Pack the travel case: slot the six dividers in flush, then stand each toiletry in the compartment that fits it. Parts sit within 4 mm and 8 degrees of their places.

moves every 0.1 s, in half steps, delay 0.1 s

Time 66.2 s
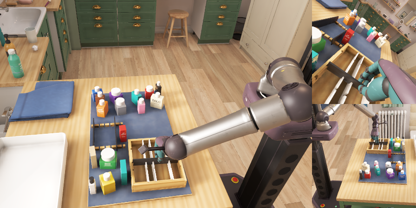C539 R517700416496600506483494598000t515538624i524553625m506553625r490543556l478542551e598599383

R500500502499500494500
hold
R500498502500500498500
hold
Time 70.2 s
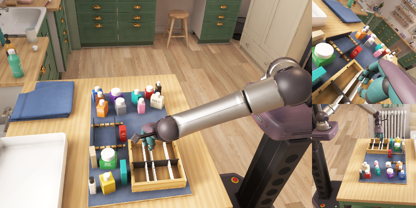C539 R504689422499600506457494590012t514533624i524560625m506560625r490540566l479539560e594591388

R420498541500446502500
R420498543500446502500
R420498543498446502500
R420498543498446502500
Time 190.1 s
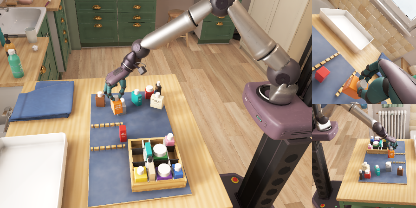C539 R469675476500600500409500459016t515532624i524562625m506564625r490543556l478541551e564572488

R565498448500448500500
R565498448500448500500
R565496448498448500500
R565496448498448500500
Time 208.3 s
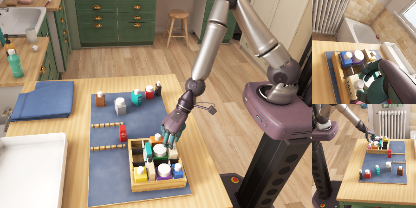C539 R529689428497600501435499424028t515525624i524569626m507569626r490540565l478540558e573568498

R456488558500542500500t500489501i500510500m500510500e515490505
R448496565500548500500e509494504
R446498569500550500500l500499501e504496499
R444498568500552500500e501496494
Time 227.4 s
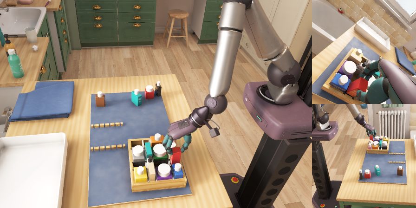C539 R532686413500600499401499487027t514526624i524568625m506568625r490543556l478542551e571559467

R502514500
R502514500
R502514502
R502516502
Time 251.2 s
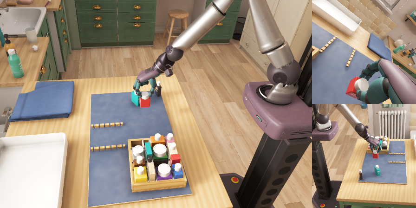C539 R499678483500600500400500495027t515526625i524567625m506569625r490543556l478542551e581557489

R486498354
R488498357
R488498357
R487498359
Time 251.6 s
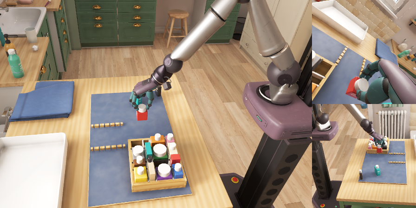C539 R497678463500600500400500495027t515526625i524567625m506569625r490543556l478542551e577555476

R487498363
R489502380500502500500
R491506400
R495520432
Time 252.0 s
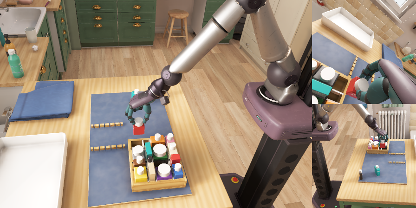C539 R494678442500600500400500495027t515526625i524567625m506569625r490543556l478542551e575556453

R498534459
R499538484e468524518
R501534494e469520531
hold
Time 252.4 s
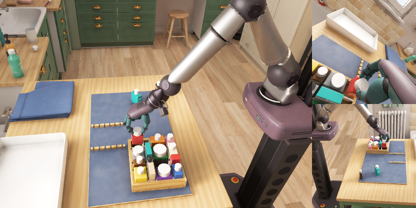C539 R494684435500600500400500496027t515526625i524567625m506569625r490543556l478542551e572560447

Rt500519494
R502502500
hold
hold
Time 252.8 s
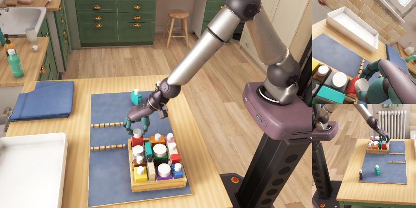C539 R494685435500600500400500496027t514526624i523567625m506569625r490543556l478542551e570561448

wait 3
R502498502
R501498504
hold
hold
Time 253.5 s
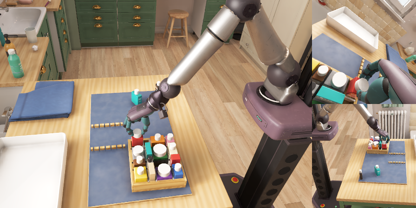C539 R494685435500600500400500496027t514526624i523567625m506569625r490543556l478542551e570561449

hold
Rt502519495i499491497
hold
hold
R504502503500502502500
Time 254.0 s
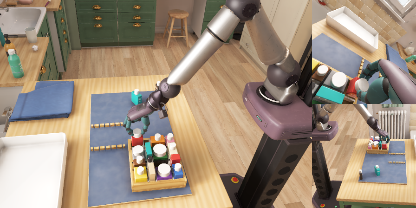C539 R494685435500600500400500496027t514526624i524567625m506569625r490543556l478542551e570561449

R504506501497504504500
R504510501497506504500
R502510502
R502512500
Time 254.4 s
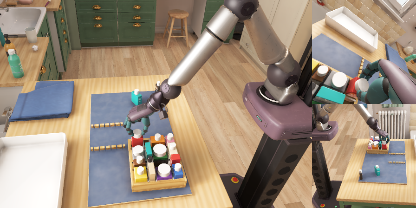C539 R494687435499600499400499498027t514526624i524567625m506569625r490543556l478542551e569562452

R502512502
R502514500
R502514502
R502514502t503519495
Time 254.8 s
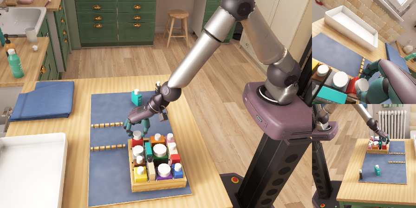C539 R494688435499600499400499498027t514526624i524567625m506569625r490543556l478542551e567563454

R502514500
R502514500
R502514502
R502514502
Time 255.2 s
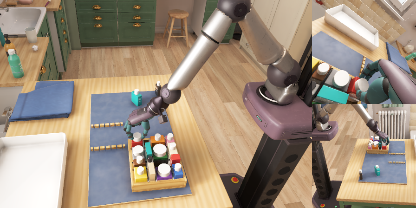C539 R494691435499600499400499498027t515525624i524567625m506569625r490543556l478542551e565564455

R502514502
R502514500
R502514500
R502512500
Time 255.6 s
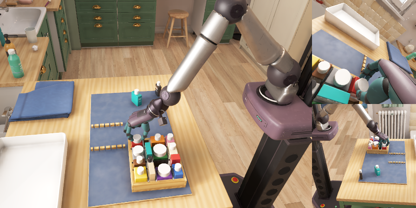C539 R494694435499600499400499498027t515525624i524567625m506569625r490543556l478542551e564566457

R502512502
R502512502
R502512502
R502508502
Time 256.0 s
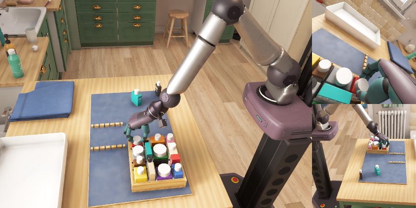C539 R494696435499600499400499498027t515525624i524567625m506569625r490543556l478542551e562568458

Rt502517496m500491497
Rt501508498i499496499m500496498
Rt500499500i500501500m500501500
Rt500497500i500503500m500503500
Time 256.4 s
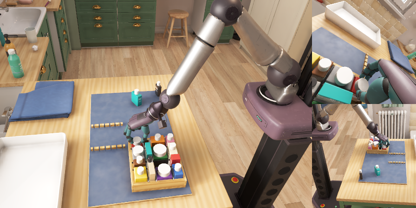C539 R494697435499600499400499498029t515524624i524568625m506569625r490543556l478542551e561569458

Rt500496500i500504500m500504500
Rt500495500i500506500m500505500r500499502l500499501
Ri500504500r500498506l501498505
Rt500498500m500502500r500498504l500498504
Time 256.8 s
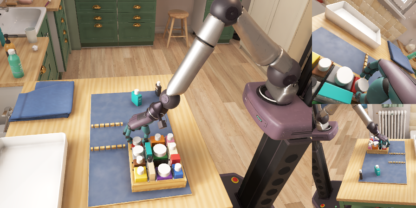C539 R494697435499600499400499498039t515520624i524574625m506575625r490542558l478541552e561569458

Rr500497504l501498504
R502498500r500498504l500499504
R502490500
R502482500
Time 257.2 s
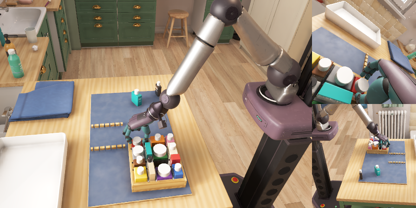C539 R494697435499600499400499498040t515519624i524574625m506575625r490539563l478539558e562569458

R503466505r500500502l501500502
R504452509
R509450526498498500500r500501501
R513460547500494500500t500503500i500499500m500498500r500501501
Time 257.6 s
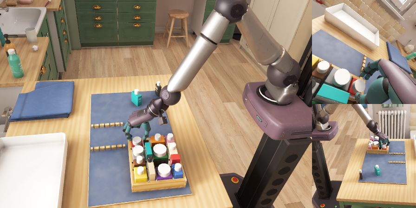C539 R494691436498600499400498498040t515519624i524574625m506575625r490539565l479539559e566564457

R519476579500490500500t500505500i500496500m500495500
R524488607500486500500t500505500
R528494626500484500500t500504500i500496500m500495500
R530496636500482500500t500504500i500496500m500496500
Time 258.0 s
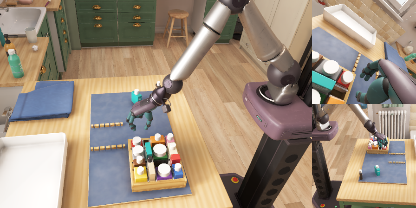C539 R497688450499600499400499492031t515524624i524570625m506570625r490540566l479539560e569562473

R531498641500482500500i500499500m500499499
R533498641500482500500t500501500m500499500
R533498641500482500500t500504499i500499500m500498500
R535498642500480500500t500501500i500500501m500500501
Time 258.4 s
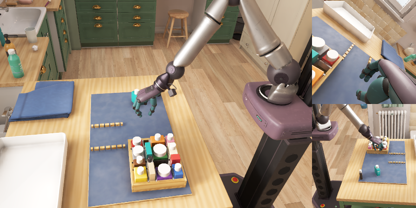C539 R502688472499600499402499482026t515527624i524568625m506568625r490540566l479539560e577564497

R533498643500480500500t500504499i500499500m500499500
R533498643500482498500t500499500i500499500
R533498643500482500500e577536597
R533498641500482500500e575536586
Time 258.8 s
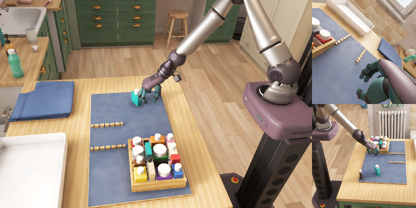C539 R507688495500600500404500471023t515528624i524567625m506567625r490540566l479539560e589569516

R533498641500482500500
R533498641500482500500
R533500641500482500500
R533500639500482500500
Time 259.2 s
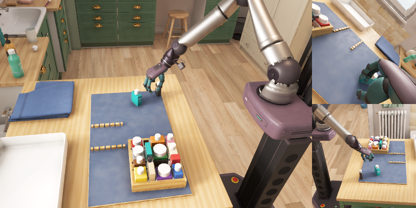C539 R511688517500600499408500462024t515528624i524567625m506567625r490540566l479539560e599575528

R532498625500484500500
R528498605502486500500
R522500576502490500500
R513504547
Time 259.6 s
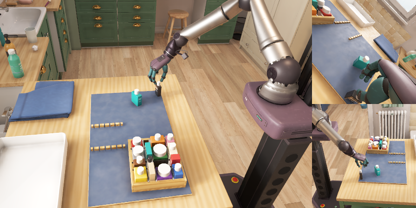C539 R515688535500600500411500454024t515527624i524567625m506567625r490540566l479539560e606582534

R507504524500496500500
R504502511
hold
R502500500
